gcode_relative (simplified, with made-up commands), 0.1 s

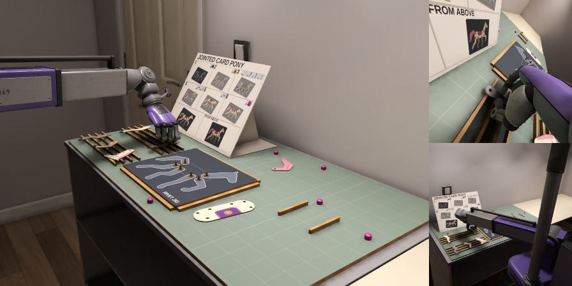R 688 245 21, 1 -2 -100, 28 -96 2, 0, tips 18 34 105, 19 59 105, 7 32 74, -8 29 68, -17 31 59. Base. Camera 326 -932 452, 38 86 -33, 91 -41 0

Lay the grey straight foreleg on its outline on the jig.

G91 G1 X-2.7 Y-13.8 Z9.4 A-0.7 B0.9 C0.5 S0.0
M100 (ring) 0.1 0.0 -1.6
